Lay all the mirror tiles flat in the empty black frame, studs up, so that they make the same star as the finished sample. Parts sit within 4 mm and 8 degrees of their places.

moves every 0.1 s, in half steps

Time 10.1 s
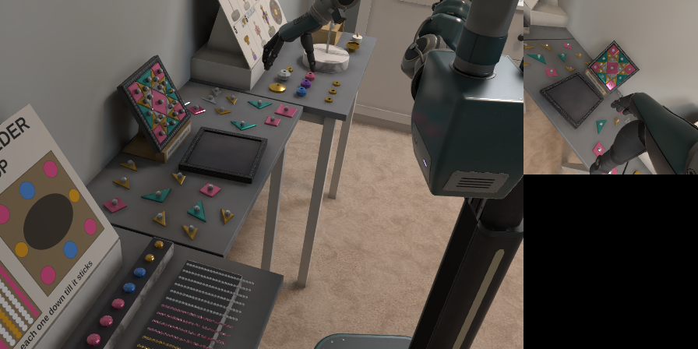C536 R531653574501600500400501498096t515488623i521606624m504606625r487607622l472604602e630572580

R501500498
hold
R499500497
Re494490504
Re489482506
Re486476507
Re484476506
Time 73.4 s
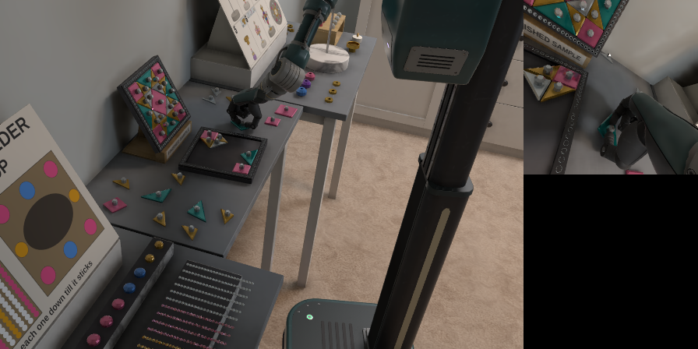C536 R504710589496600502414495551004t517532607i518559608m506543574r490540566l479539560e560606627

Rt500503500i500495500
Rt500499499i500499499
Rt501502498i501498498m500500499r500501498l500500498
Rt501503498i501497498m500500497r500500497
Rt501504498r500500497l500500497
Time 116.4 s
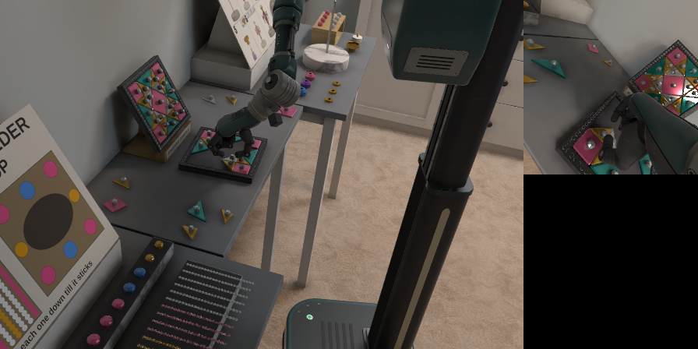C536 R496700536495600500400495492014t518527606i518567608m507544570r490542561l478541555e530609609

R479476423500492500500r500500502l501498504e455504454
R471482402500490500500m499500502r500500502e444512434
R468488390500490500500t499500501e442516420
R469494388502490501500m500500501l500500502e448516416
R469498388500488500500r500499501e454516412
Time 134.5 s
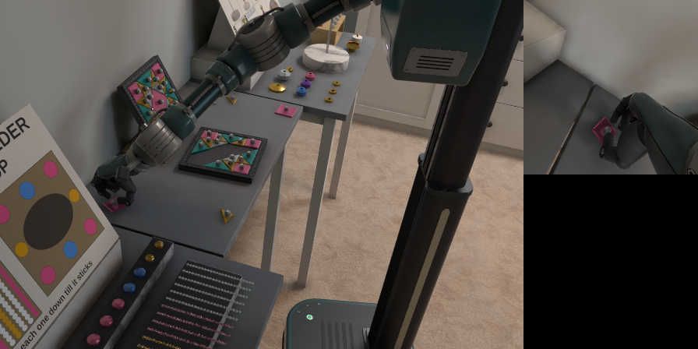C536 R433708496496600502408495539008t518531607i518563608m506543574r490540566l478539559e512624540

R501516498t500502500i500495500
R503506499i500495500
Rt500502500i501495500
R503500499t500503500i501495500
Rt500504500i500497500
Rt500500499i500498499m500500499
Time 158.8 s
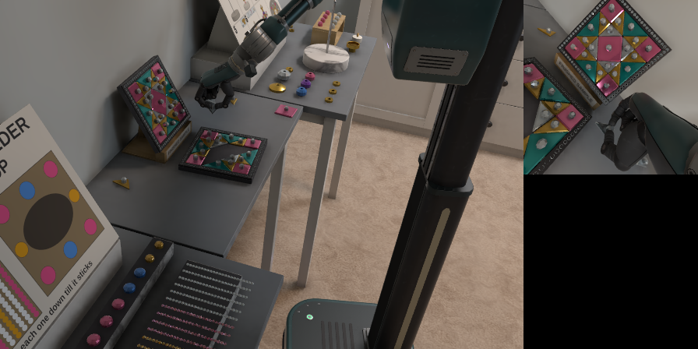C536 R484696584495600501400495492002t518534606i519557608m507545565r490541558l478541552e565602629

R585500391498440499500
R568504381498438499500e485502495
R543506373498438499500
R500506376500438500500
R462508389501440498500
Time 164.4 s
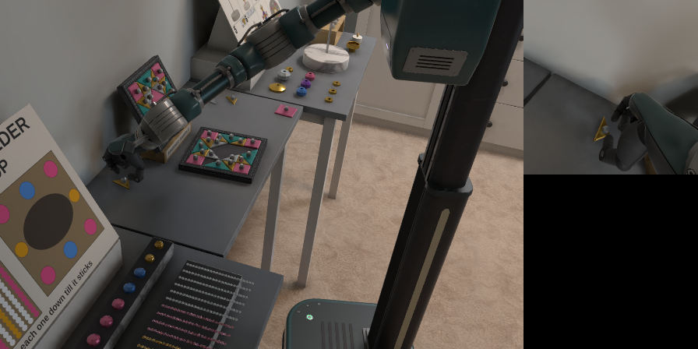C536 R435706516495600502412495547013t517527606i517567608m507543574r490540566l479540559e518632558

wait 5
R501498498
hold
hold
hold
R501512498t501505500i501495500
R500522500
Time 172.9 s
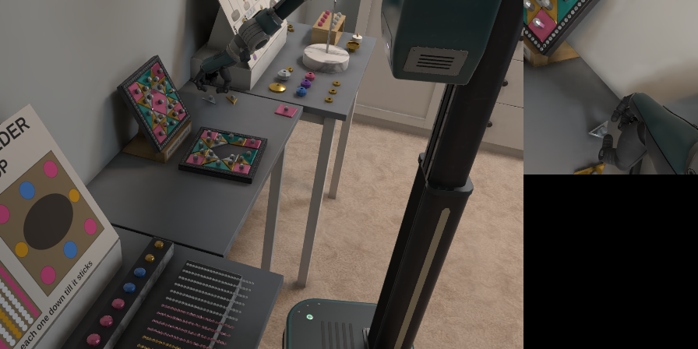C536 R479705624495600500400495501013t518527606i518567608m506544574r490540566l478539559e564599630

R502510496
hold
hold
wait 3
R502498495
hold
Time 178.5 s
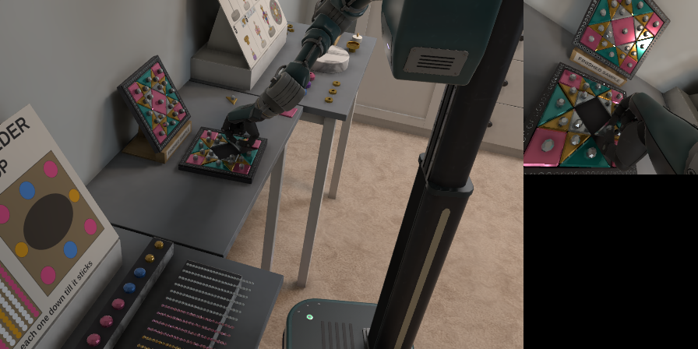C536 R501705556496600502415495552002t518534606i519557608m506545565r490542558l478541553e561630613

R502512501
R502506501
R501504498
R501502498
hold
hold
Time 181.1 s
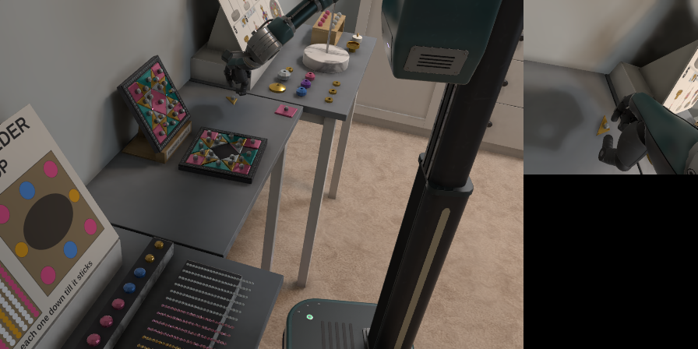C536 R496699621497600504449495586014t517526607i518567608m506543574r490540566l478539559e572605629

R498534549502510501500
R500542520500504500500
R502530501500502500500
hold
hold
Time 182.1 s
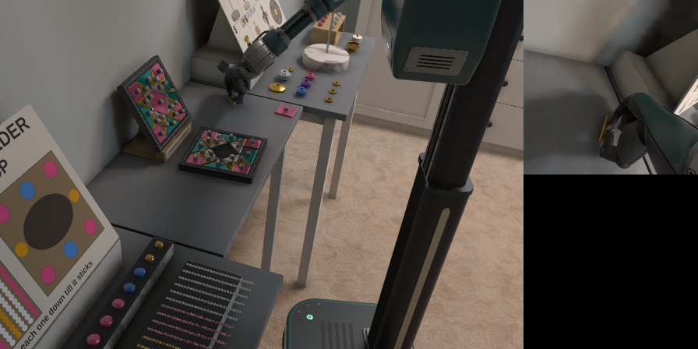C536 R496709626498600504452495588006t517531607i518562608m506543574r490540566l478539559e570610627

R503502499i501495500
R503500499t500502500i501495500
Rt500503500i500495500
Rt500500499i500499499
Rt500502498i500498498m500500498r500500498l501501499
Rt501503498i501497498m500500497r500500497l501501497
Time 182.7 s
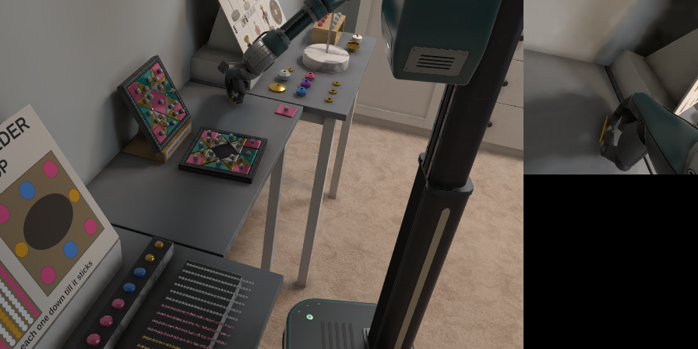C536 R496710626498600504452495588003t517532606i518558608m507544573r490540566l478539559e570611627

Rt501504498i501496498m500500497r500500497
Rm500500497r500500497l501500498
Rt500503499m500500497r500500497l500500498
Rm500500497l500500498
R501494498m500500497r500500497l500500498
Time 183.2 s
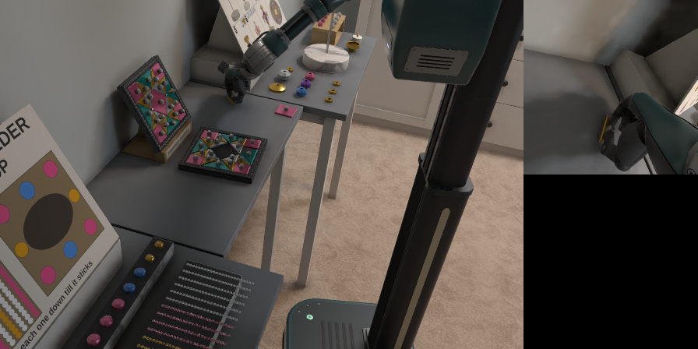C536 R496710626498600504452495588002t518534606i519557608m507544568r490540561l479540555e570611627

R503468497m500500497l500501498
R502444495500498500500
R505440478502486501500m500501498r500501499l500501498
R509452456500472500500
R513468425500454500500
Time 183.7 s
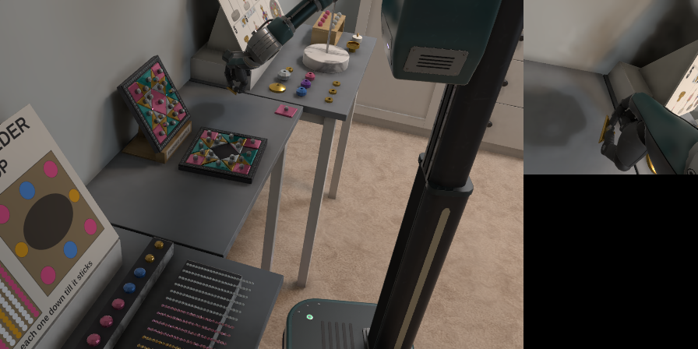C536 R496699622497600504444495583002t518534606i519557608m507545565r490541559l478541552e573603630

R516480404500438500500r500501499
R517490392500430500500
R517492392500430500500
R518496390500430500500
R517498392499430502500
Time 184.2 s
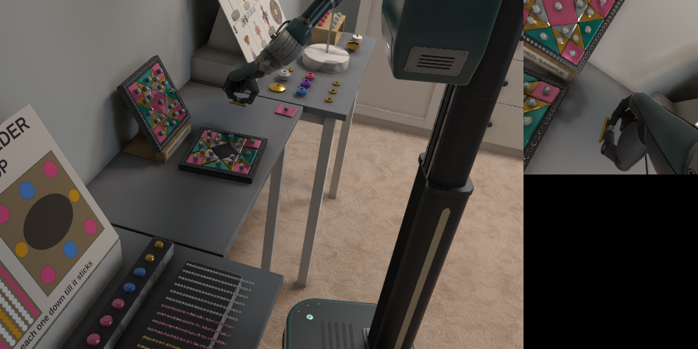C536 R500696595496600502407495536002t518534606i519557608m507545565r490542558l478541552e576600631

R518502390499428502500
R516504389500428500500e486510496
R516506389500430500500e479516493
R515506391500432500500e474520491
R516510404498440499500
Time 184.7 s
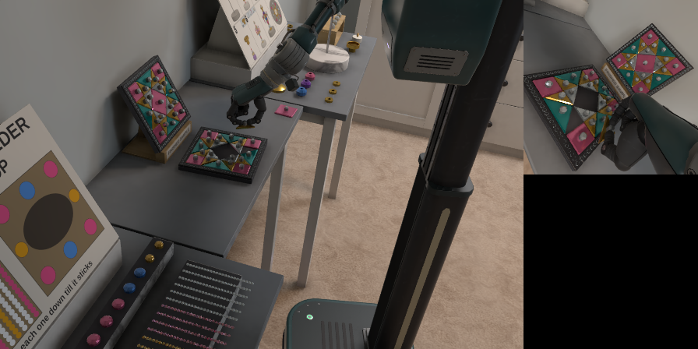C536 R505697566495600500404495473002t518534606i519557608m507545565r490542558l478541552e572605630

R512512424497452501500
R507514455500470500500
R504514480500488500500
hold
hold
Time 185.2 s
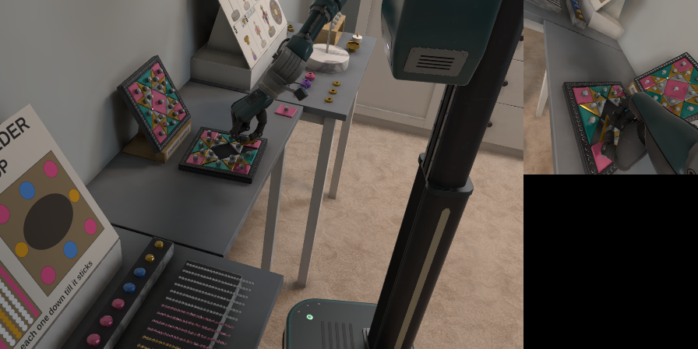C536 R506700555496600498413495451002t518534606i519557608m507545565r490542558l478541552e567609627

R501498498
hold
R501502498
R502514496
R502526496500502500500
R503528497
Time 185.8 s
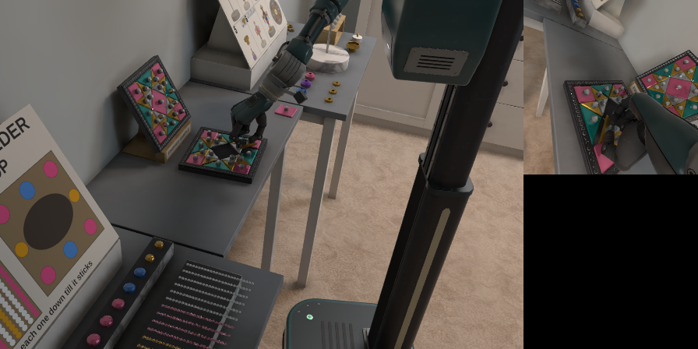C536 R506703555496600498413495451002t518534606i519557608m507545565r490542558l478541552e567611627

R503520499
R503512497
R503506499
R503504499
R501502498
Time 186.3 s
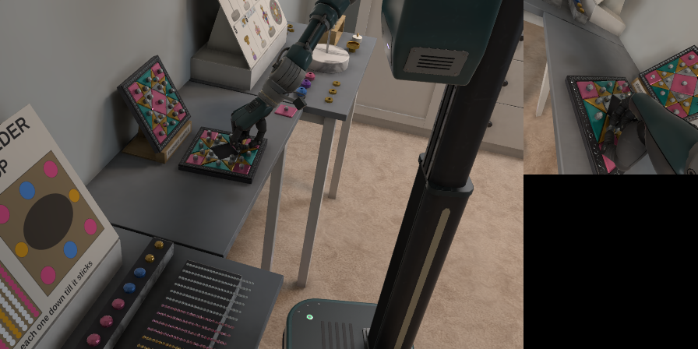C536 R507707555496600498413495452002t518534606i519557608m507545565r490542558l478541552e568613626

R501502498
hold
hold
R501498498t500501499i500498499
Rt500500501i500499500
Rt500499500i500501500
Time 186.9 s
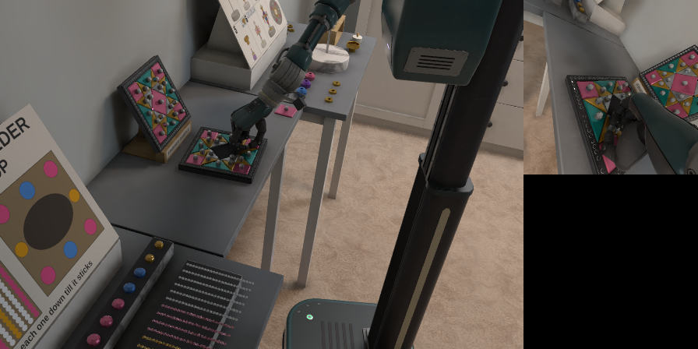C536 R506707555496600498413495452003t518533607i519558608m507545565r490542558l478541552e567613626

R503496499t500498500i500502500
R503496499t500497500i500502499
R501492498t500496501i500503500
R502478496t500494501i499507500m500499504r500500502l500499502
R504464502t500497499m500500506r500500504l500499504
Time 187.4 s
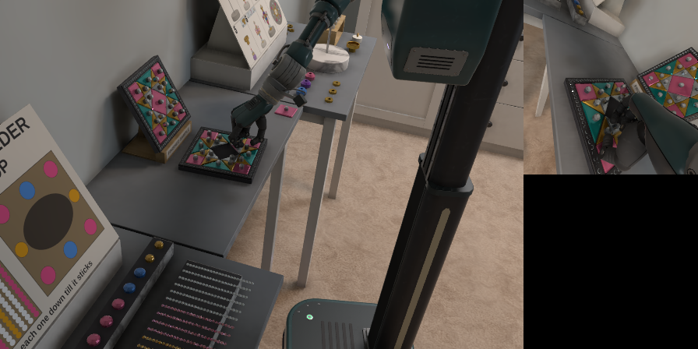C536 R507704555496600498413495452012t518527607i518564608m507544567r490541559l478540553e568612626

R513460519500504500500m500499507r500499503l500499503
R523464541500508500500m500500505r500500502l501498503
R539474570500514500500m500500503r500500502l501499503
R548482594500518500500m500500502r500500502l501499503
R554490605500520500500r500500502
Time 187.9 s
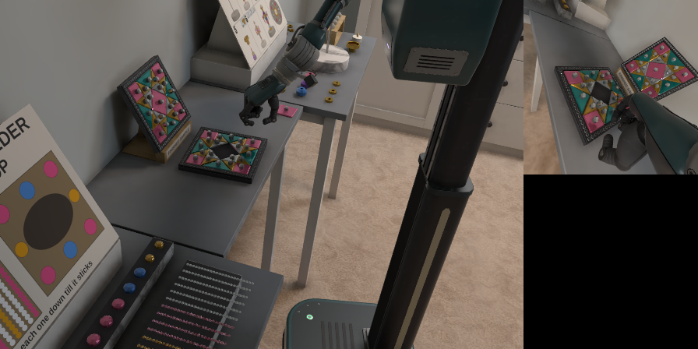C536 R515696573495600498408495462013t518527606i518567608m507544574r490541563l479538558e577598632

R553494607500520500500r500500502
R553498607500520500500r500500502l500501501
R553502607500522500500
R553506607500522500500r500499501
R554508605500520500500r500499501
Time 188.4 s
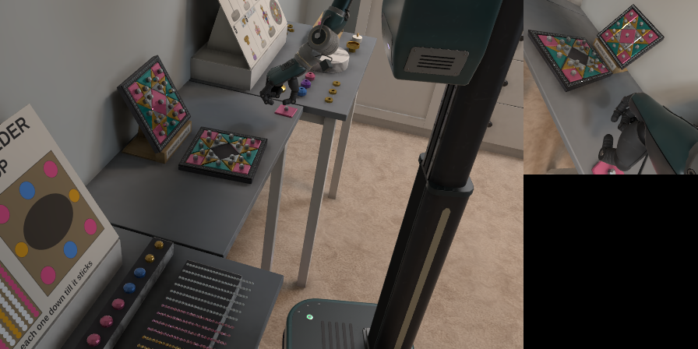C536 R529697602495600499402495480013t518527606i518567608m507544574r490540566l479539559e585579635

R547514591500518500500
R536522573500516500500
R521534542
R509542515500504500500
R503530499
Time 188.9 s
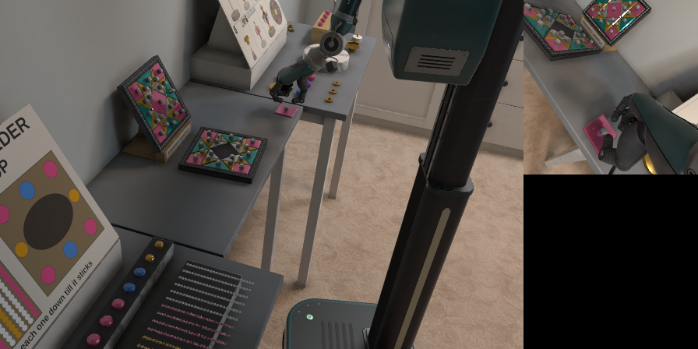C536 R536705615495600499401495489013t518527606i518567608m507544574r490540566l479539559e585580635

hold
R501500498
hold
hold
R498512495t500502500i500497500
R498524495t500505500i500495500
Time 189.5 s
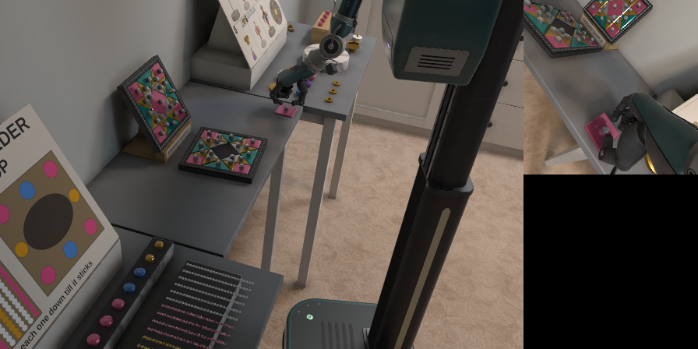C536 R536706615495600499401495489012t518527606i518566608m507544574r490540566l479539559e585582635

R498522495
R499512497i501495500
Ri501495500
Rt500502500i501495500
Rt500502500i500495500
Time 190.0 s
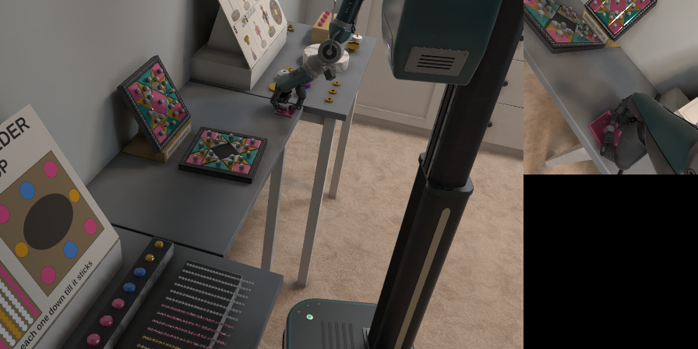C536 R535710615495600499401495489003t518532606i519558608m507544574r490540566l479539559e585585634

Ri499500500
Rt500501499i500498498r500500499
Rt500502498i501497497m500500497r500500497l500500497
Ri501496498
Rt500503499m500500497r500500497
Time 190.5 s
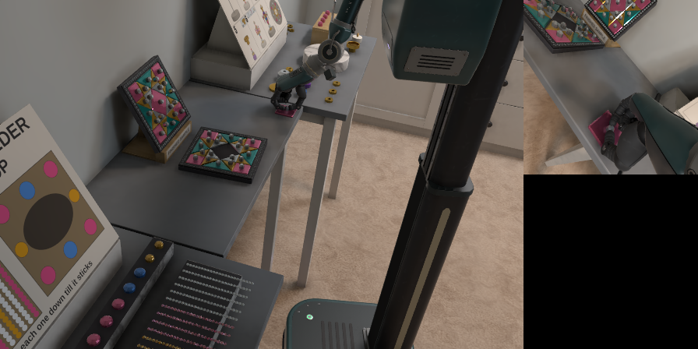C536 R536710615495600499401495489002t518534605i519557607m507544571r490540563l479539557e585585634

Ri500496499m500500497r500500497l501501498
Rm500500497r500500497l501501498
R502494496m500500497r500500497l501501498
R502470496i501496498m500500497l500500498
R499446493
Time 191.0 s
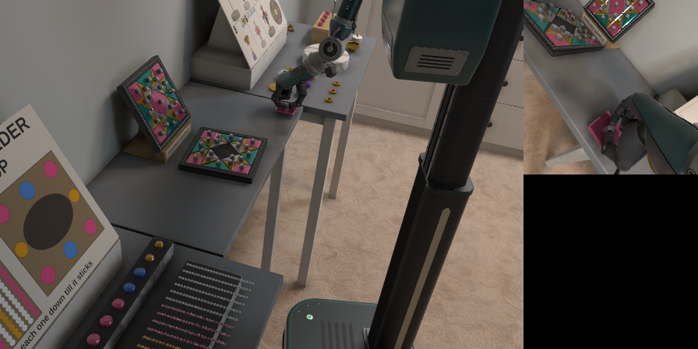C536 R536706615495600499401495489001t517534606i519557608m507544567r491540559l479540554e585583635

R487440479500506500500m500501498r499501498l500501498
R475452458500512500500
R458468436500518500500
R449480423500524500500m500500499r500502499
R441488411500528500500
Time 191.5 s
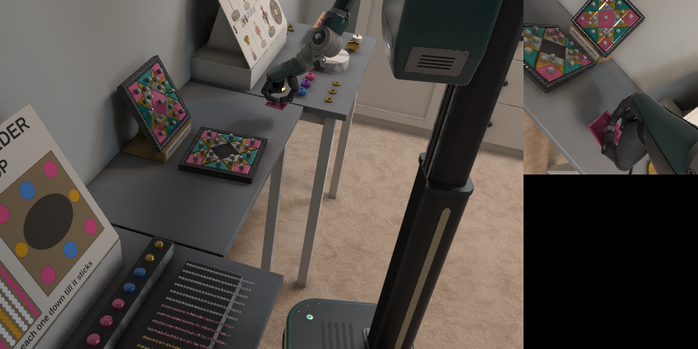C536 R526696601495600500400495504002t517534606i519557608m507545565r490542557l479541552e585579635

R439492405500528500500
R438496403500530500500e471594487
R436498402501530498500
R434500401501530498500
R439504401501530498500
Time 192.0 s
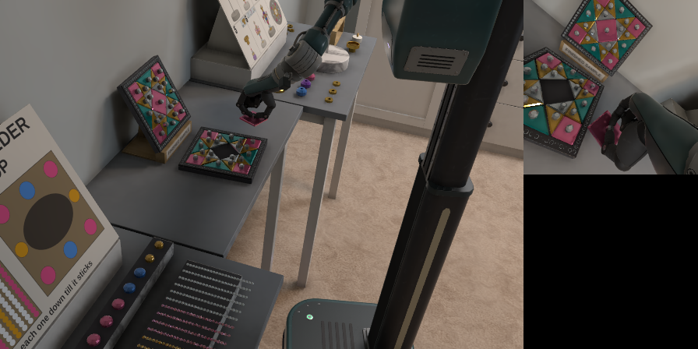C536 R509696576496600501405495531002t517534606i519557608m507545564r490542557l479541552e576605630

R438506403500530500500
R436506402502530501500e430610425
R443510411502528501500e432594422
R450510425500524500500
R469512451500516500500
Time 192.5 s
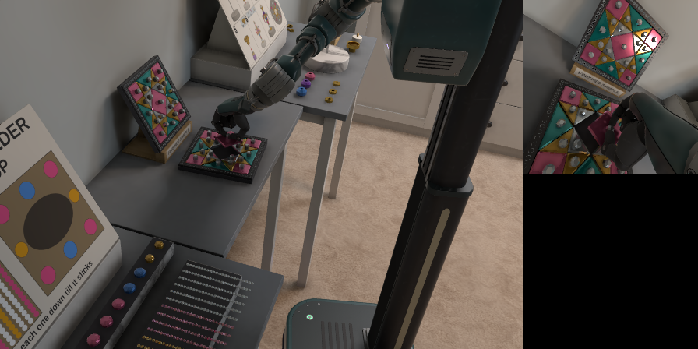C536 R494698553496600502415496553002t517534606i519557608m507545564r490542557l479541552e560632611

R488514477
R500512496
hold
hold
hold
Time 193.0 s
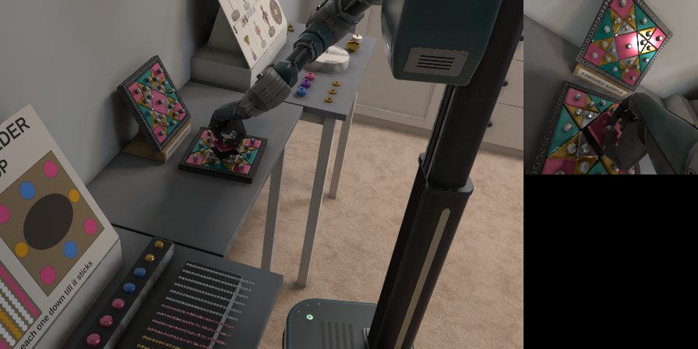C536 R493700552496600503416495554002t517534606i519557608m507545564r490542557l479541552e558635607

R502512496500502500500
R502524495500504500500
R502526496
R501520498
R501512498
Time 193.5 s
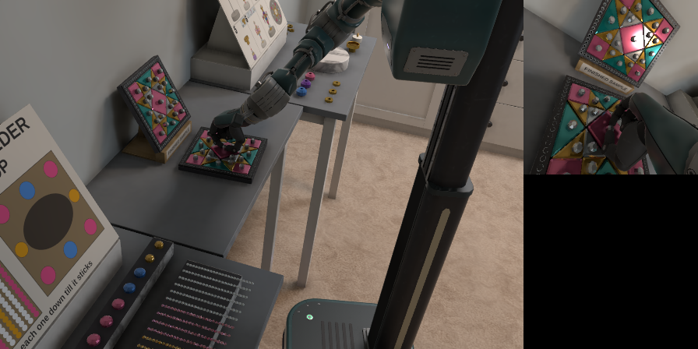C536 R493706552496600503417495556002t517534606i519557608m507545564r490542557l479541552e558637605

R501506498
R501502498
R501502498
R503502499
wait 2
Rt500501499i500498499
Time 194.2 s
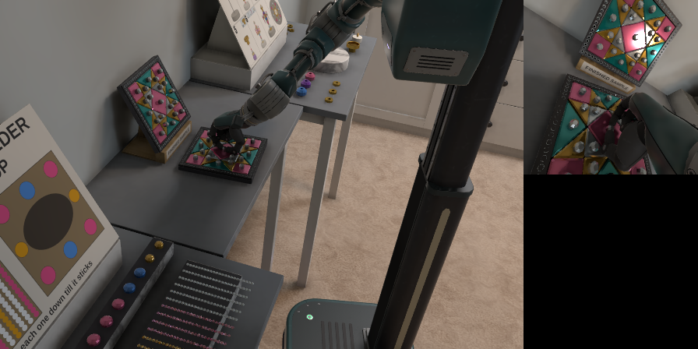C536 R493707552496600503417495556002t517534606i519557608m507545564r490542557l479541552e559638605

R501498498t500500501i500499500
Rt500499500i500501500
R501496498t500498500i500502500
Rt500497500i500502499
R501494498t500496501i500503500
R503486497t500496500i499506500m500499504r500498502l500499502
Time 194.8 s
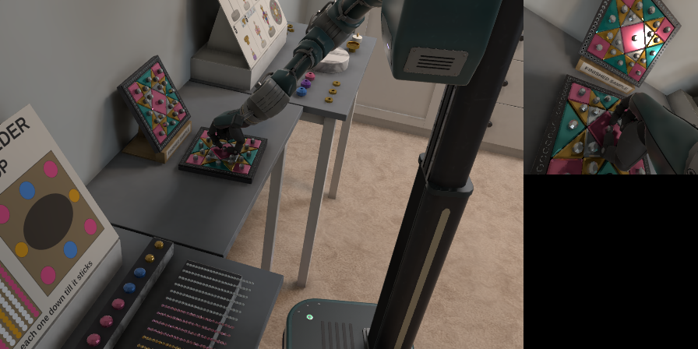C536 R493706552496600503417495556008t517530607i518561608m507544565r490542557l479541552e558638605

R503468499t500498500m500500506r500499504l500500503
R509428504500498500500m500499507l500499504e497470527
R519394513500494500500m499500505r500500502l500499502e499452546
R537396530502486501500m499500504r500500502l500500502e520434564
R555422544502480501500r500500502l500500502e544422574
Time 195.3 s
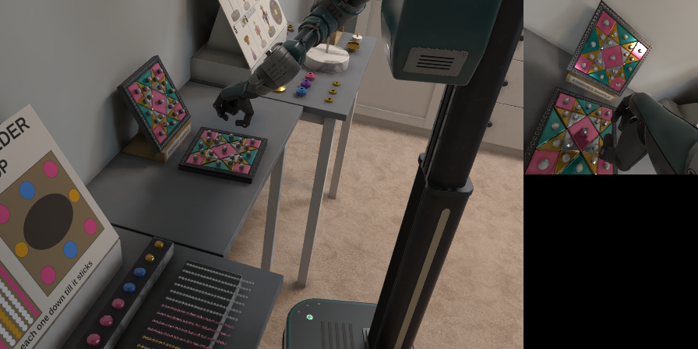C536 R498685556495600503414495550011t517528607i518565608m506544573r490541562l478540556e560629614

R566454553500478500500m500500501r500500502e561412575
R566480553500478500500r500500502e563406570
R558498547500480500500r500500502l500500501e557414554
R547504538500484500500r500500502
R528504521501490498500
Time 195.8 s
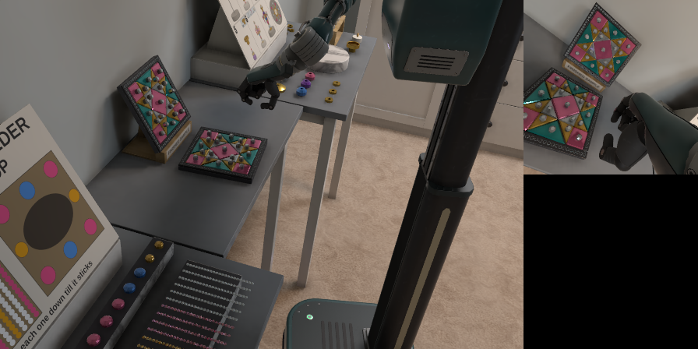C536 R512682569495600502406495534011t517528607i518565608m506543574r490541565l478540558e574608629

R512500507r500499501l501499501
R503500499500498500500
hold
hold
hold
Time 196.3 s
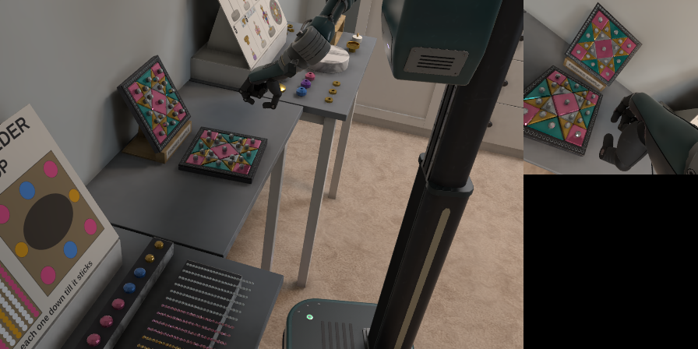C536 R513682570495600502406495533011t517528607i518565608m506543574r490540566l479539559e575606630

hold
hold
hold
hold
hold
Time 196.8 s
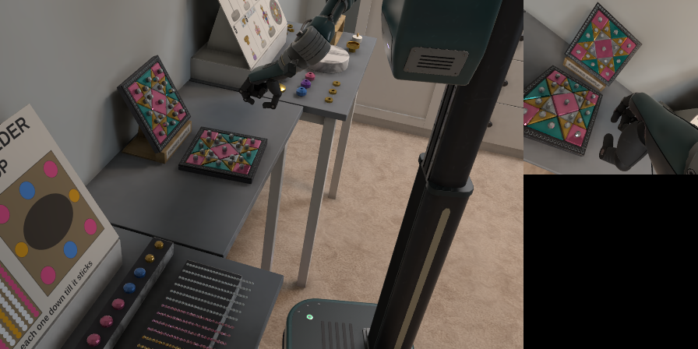C536 R513682570495600502406495533011t517528607i518565608m506543574r490540566l479539559e575606630

done
